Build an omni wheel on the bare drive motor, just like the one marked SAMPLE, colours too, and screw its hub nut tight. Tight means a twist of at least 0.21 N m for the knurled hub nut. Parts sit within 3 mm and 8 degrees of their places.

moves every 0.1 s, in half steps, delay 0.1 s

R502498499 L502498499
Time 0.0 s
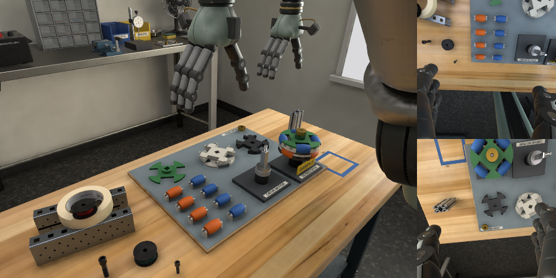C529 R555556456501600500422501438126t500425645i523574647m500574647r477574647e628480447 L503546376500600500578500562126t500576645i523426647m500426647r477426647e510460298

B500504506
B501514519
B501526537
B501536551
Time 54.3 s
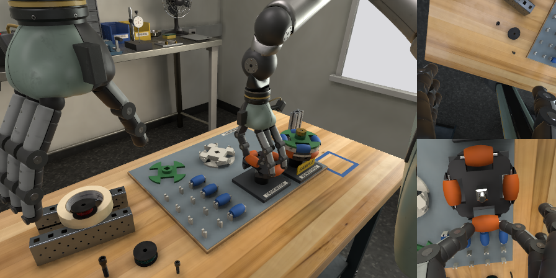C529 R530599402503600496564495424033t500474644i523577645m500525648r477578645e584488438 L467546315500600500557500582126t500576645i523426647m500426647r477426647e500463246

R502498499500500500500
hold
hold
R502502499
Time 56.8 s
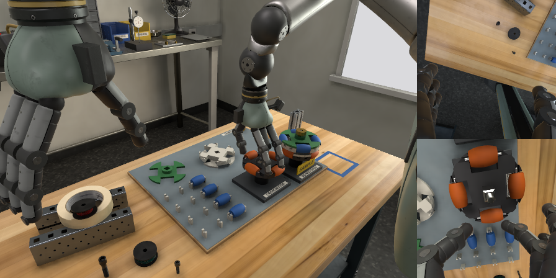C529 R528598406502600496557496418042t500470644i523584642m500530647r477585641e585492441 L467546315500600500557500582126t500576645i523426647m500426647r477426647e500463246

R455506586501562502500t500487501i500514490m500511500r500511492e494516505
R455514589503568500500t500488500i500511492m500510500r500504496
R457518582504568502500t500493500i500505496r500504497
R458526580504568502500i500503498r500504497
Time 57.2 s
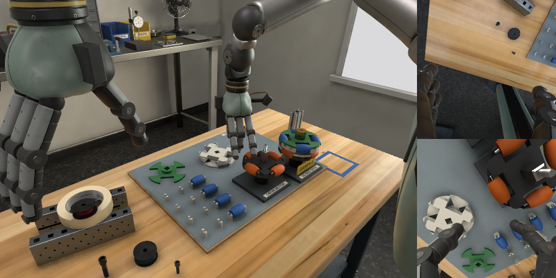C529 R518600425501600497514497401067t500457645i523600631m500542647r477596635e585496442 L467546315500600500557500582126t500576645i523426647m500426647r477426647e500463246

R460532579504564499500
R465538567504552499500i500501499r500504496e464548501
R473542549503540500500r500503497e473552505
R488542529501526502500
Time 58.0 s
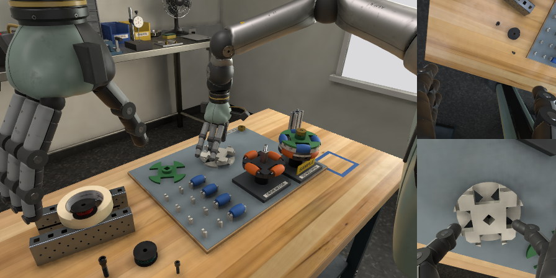C529 R508614444500600500461500408071t500455645i523600631m500544647r477602629e576511444 L467546315500600500557500582126t500576645i523426647m500426647r477426647e500463246

hold
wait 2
R502498499
R500498497
hold
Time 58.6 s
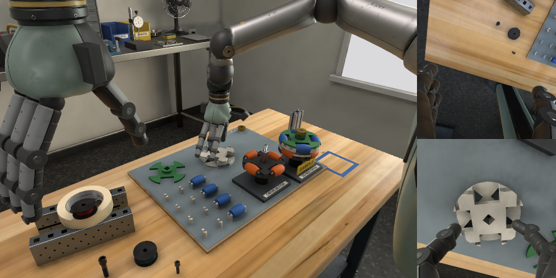C529 R508614443500600500461500408071t500455645i523602629m500544647r477603629e576511444 L467546315500600500557500582126t500576645i523426647m500426647r477426647e500463246

hold
hold
R503516497t500503500m500497500
R503532495501498502500t500505500m500495500
R502532496
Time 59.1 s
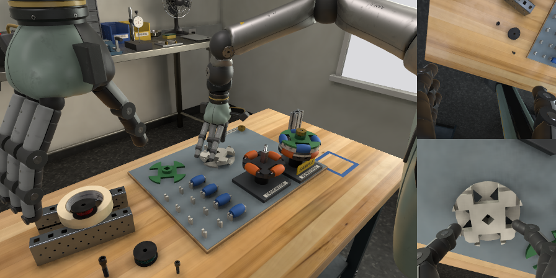C529 R508615443500600500461500408071t500455645i523602629m500543647r477603629e576512445 L467546315500600500557500582126t500576645i523426647m500426647r477426647e500463246

R500522497t500505500m500495500
R502512499t500505500m500495500
Rt500505500m500495500
Rt500505500m500495500
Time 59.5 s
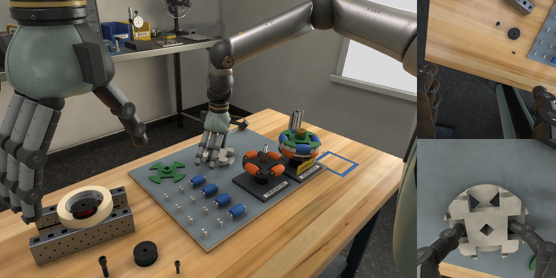C529 R508621443500600500462500408059t500461645i523602629m500537647r477603629e575515445 L467546315500600500557500582126t500576645i523426647m500426647r477426647e500463246

Rt500505500m500499500
Rt500505500
Rt500505499i500499501m500491498r500499501
Rt500510498i500495505m500481496r500495504
Rt500515496i500494505m500474493r500494505
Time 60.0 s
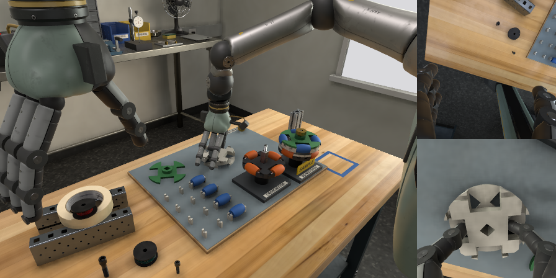C529 R508621443500600500462500408052t500465645i523602630m500535647r477602629e575515445 L467546315500600500557500582126t500576645i523426647m500426647r477426647e500463246

Ri500494505r500494505
Rt500516496i500494505m500475493r500494505
Ri500494505r500493505
Ri500493505r500493504
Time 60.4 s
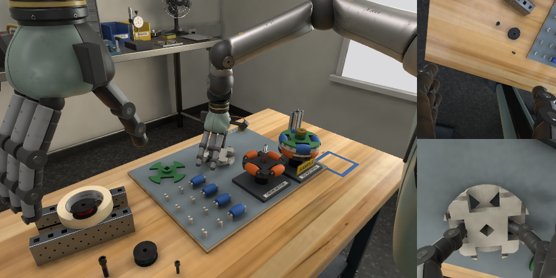C529 R508621443500600500462500408050t500466645i523595636m500534646r477595636e575515445 L467546315500600500557500582126t500576645i523426647m500426647r477426647e500463246

R503494497r500493504
R503476497r500493504
R506454495500496500500i500497502r500493504
R517430483500492500500
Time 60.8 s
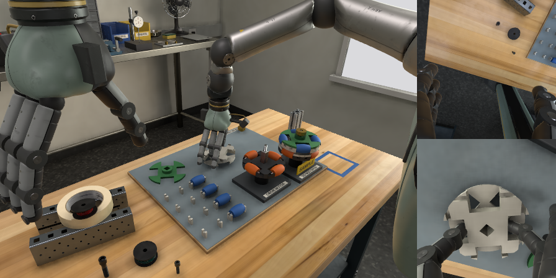C529 R508618442500600500462500407050t500466645i523589640m500534646r477586641e576514445 L467546315500600500557500582126t500576645i523426647m500426647r477426647e500463246

R528414471500490500500r500494503e530446498
R542410456500486500500
R554414446502482499500
R560422438500482497500
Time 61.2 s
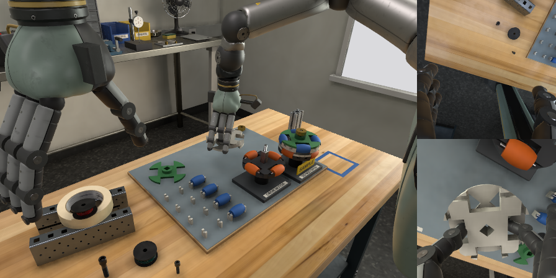C529 R515600435499600501471500404050t500466645i523587642m500534646r477580644e584503445 L467546315500600500557500582126t500576645i523426647m500426647r477426647e500464246

R566432433499482498500
R571442429499482498500e546454492
R571454429499484498500e542448485
R563470433499486498500e533466490
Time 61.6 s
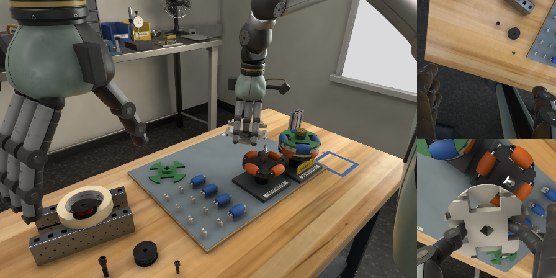C529 R529586421499600501484501401050t500466645i523587642m500534646r477579644e595494445 L467546315500600500557500582126t500576645i523426647m500426647r477426647e500464246

R554488443499490498500e523488499
R536512462499494498500e505504503
R518526482499496498500e494512505
R508520494e493510504
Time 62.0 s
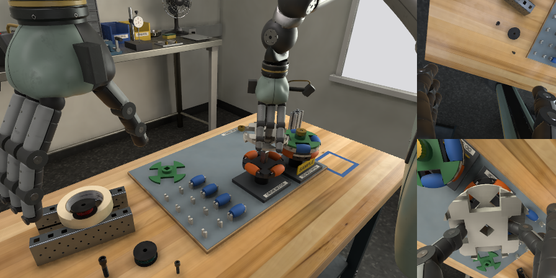C529 R539586410500600501491501400050t500466645i523587642m500534646r477579644e601490444 L467546315500600500557500582126t500576645i523426647m500426647r477426647e500464246

hold
hold
hold
R502508499
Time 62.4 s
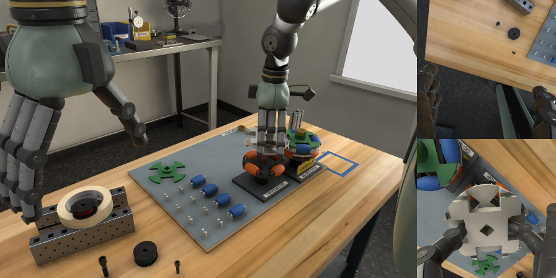C529 R539588410500600500491500400050t500466645i523587642m500534646r477579644e600491445 L467546315500600500557500582126t500576645i523426647m500426647r477426647e500464246

R503518500
R501522502
R500518500
R502516499
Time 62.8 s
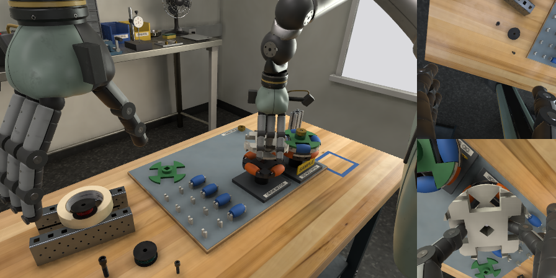C529 R539592410500600500491500400050t500466645i523587642m500534646r477579644e599493445 L467546315500600500557500582126t500576645i523426647m500426647r477426647e500464246

R503516497
R503520497
R502522499
R502522499
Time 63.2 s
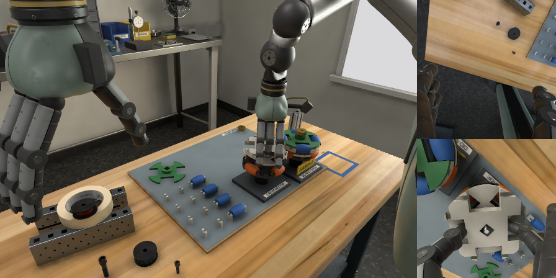C529 R539596410500600500491500400050t500466645i523587642m500534646r477579644e597495446 L467546315500600500557500582126t500576645i523426647m500426647r477426647e500464246

R502520499500498500500
R502516499500494500500
R502512499501492502500
R502508499501504502500
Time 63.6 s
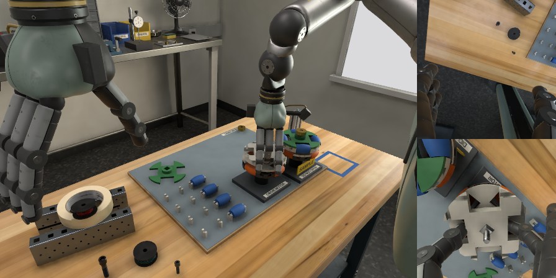C529 R539601410500600500494500400050t500466645i523587642m500534646r477579644e595498447 L467546315500600500557500582126t500576645i523426647m500426647r477426647e500464246

R502506499500514500500e494500500
R503504500500506500500
R502500499500496500500
R502500499500494500500
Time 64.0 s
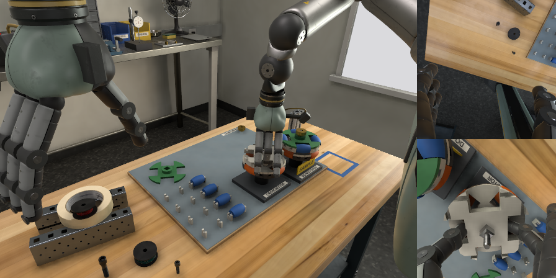C529 R539602410500600501490501400050t500466645i523587642m500534646r477579644e595498447 L467546315500600500557500582126t500576645i523426647m500426647r477426647e500463246

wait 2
Rt500512498m500481496r500499501
Rt500504499m500493499r500499500
Rt500499500m500501500r500500499
R502496499r500501500
R502476499t500499500r500501500
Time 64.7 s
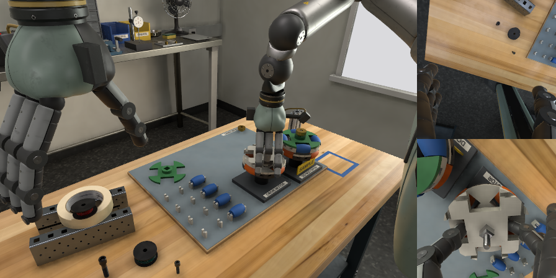C529 R539602410500600500492500400053t500464645i523587642m500535647r477578644e594498447 L467546315500600500557500582126t500576645i523426647m500426647r477426647e500464246

R502454496500502500500m500501500
R495442485500512500500t500497500m500502500
R485442470500524500500t500494500i500507495m500505500r500510495
R468462444500536500500i500508494r500514492e451470471
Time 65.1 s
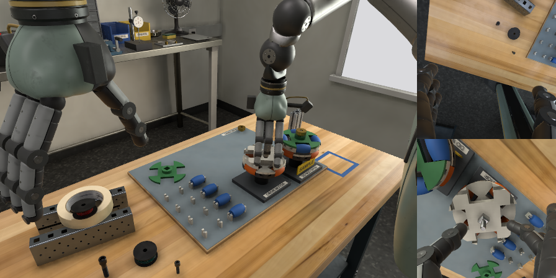C529 R538593408500600500486500401056t500463645i523587641m500537647r477579644e596495446 L467546315500600500557500582126t500576645i523426647m500426647r477426647e500464246

R452492420499546498500i500508494r500514492e418482462
R449520412499554498500i500510492r500513491e402504460
R448540415498556501500i500509493r500510492e401522461
R456554424498554501500e406534464
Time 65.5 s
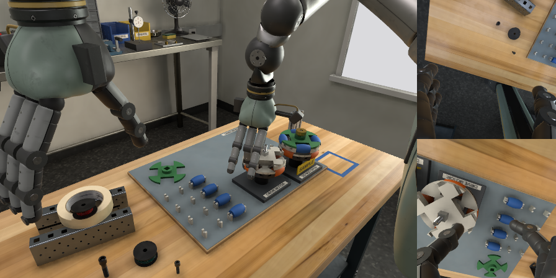C529 R527593391501600500452501412064t500459645i523598633m500540647r477598634e581491438 L467546315500600500557500582126t500576645i523426647m500426647r477426647e500464246

R465562438498550501500r500504496
R475564456498540501500
R485560473498528501500r500503498
R494552487500518503500
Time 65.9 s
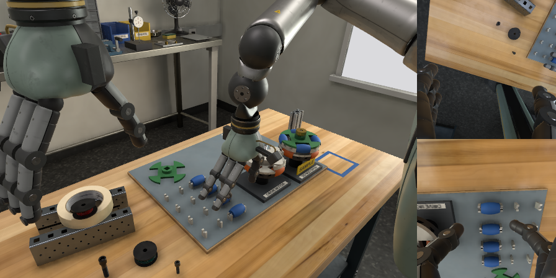C529 R520606379501600500426500433064t500458645i523602629m500540647r477599632e563500431 L467546315500600500557500582126t500576645i523426647m500426647r477426647e500463246

R502538496500508503500r500503497
R503522500
hold
hold
